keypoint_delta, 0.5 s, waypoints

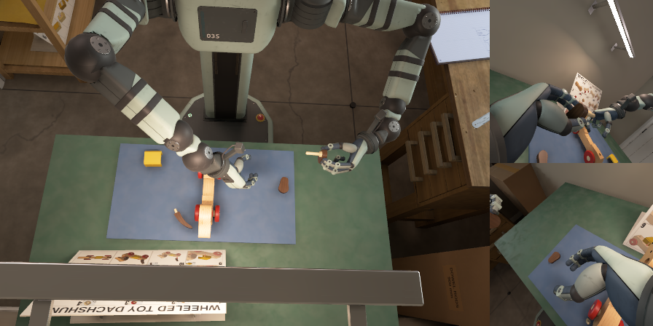R 71 903 295, 55 59 59, 27 55 -79, 40, tips 13 13 104, 20 66 105, 5 65 105, -8 34 55. L 261 836 308, -100 -1 6, 6 2 100, 21, tips 13 -21 104, 20 -54 105, 5 -56 105, -8 -36 46. Base. Camera 1065, 6 95 32, 100 -6 0

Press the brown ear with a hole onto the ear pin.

R572505509420571474452536485t500500500i500500500m500500500r500500499 L556510503499500485501500514t501486496i499507498m500507498r500500500 B500500500
